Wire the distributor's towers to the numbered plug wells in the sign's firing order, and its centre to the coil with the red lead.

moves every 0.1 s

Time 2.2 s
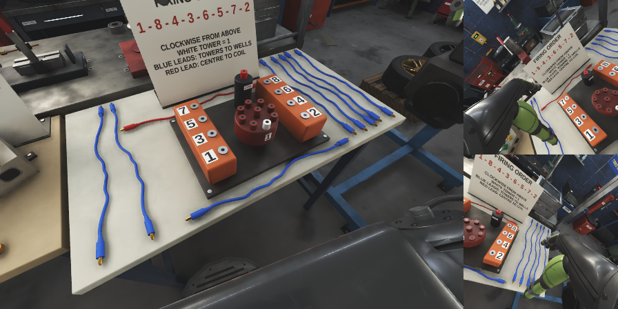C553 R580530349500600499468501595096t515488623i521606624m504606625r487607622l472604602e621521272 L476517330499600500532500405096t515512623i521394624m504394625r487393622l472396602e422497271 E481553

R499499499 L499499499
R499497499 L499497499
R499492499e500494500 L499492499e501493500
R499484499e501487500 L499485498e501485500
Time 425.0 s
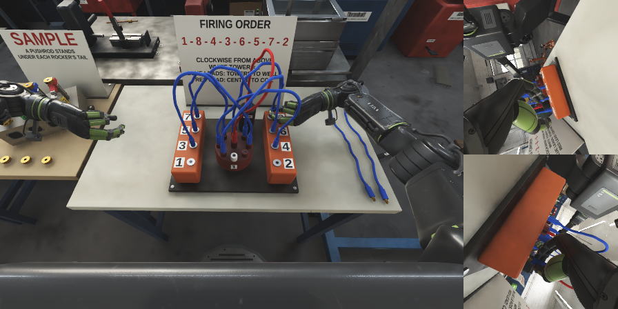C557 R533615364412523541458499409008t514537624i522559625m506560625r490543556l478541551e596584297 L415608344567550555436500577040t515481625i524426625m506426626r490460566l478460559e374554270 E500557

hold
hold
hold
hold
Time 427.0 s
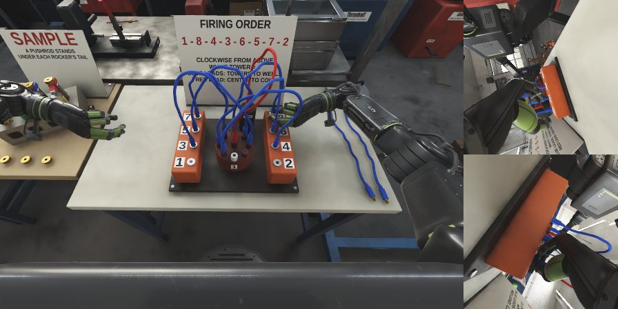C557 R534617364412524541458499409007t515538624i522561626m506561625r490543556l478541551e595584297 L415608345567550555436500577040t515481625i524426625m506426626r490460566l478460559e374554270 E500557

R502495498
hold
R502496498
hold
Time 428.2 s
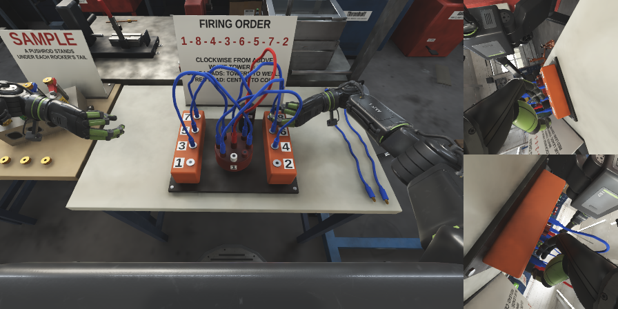C557 R535616363412524541457499410036t516523624i523574625m507573625r490542559l478541553e597584295 L415608344567550555436500577040t515481625i524426625m506426626r490460566l478460559e374554269 E500557

R521489488494503497500t499497500i501500500m500508500r500500504e522490489
R531487484491505494500r500500504l500500503
R538487481489506493500m500496500r500500502l500500502
R539489481488506493500m500494500r500500502l500500502
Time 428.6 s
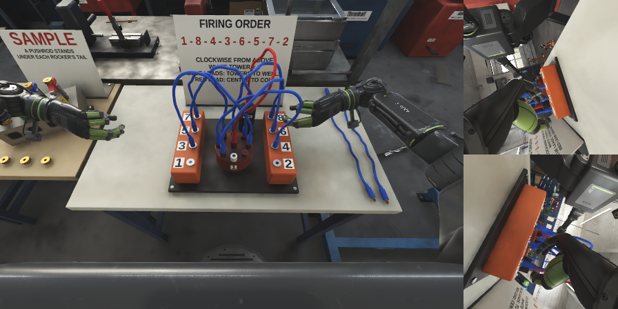C557 R547612358418537543451491413043t515520624i524575625m507580625r490541563l478540558e610578288 L415608344567550555436500577040t515481625i524426625m506426626r490460566l478460559e374554269 E500557

R537492481487507492500
R534495482486507492500r500500502
R532497482486508491500r500499501
R529499481487508491500r500499501
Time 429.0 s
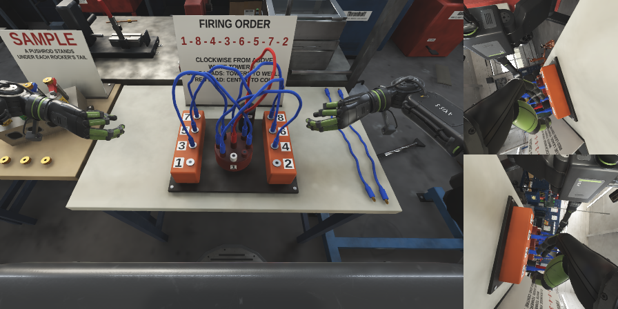C557 R563610350429556543439482423040t515520624i524575625m507575625r490541565l478540559e619572278 L415608344567550555436500577040t515481625i524426625m506426626r490460566l478460559e374554270 E500557

R528501481487508491500
R526503480487508491500
R524504479487508490500
R522505477487508490500
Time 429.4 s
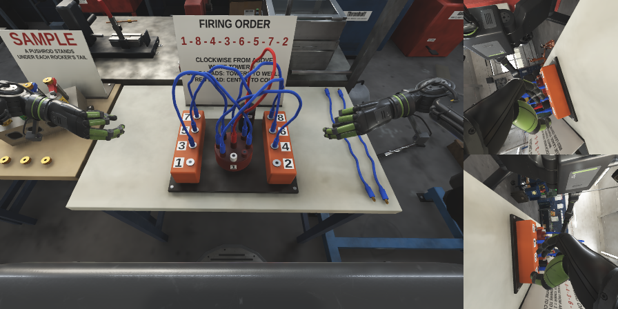C557 R575612342443573538427477435040t515520624i524575625m507575625r490540566l478540559e626567270 L415608344567550555436500577040t515481625i524426625m506426626r490460566l478460559e374554270 E500557

R521507476487509490500
R520507474488509490500
R519508473489509490500
R519508471489509490500
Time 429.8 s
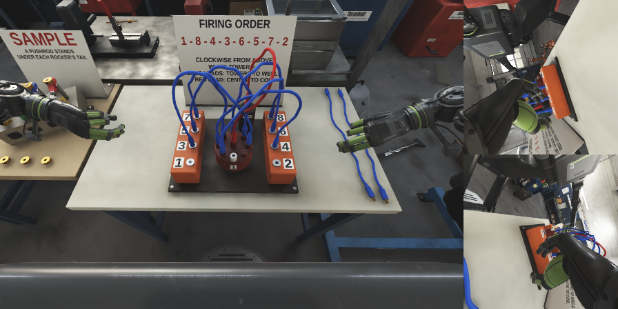C557 R584616332458585531417479448040t515520624i524575625m507575625r490540566l478540559e630561260 L415608344567550555436500577040t515481625i524426625m506426626r490460566l478460559e374554270 E500557

R519509470489510490500
R519509470489510490500
R519509471489510490500
R520510472489510490500
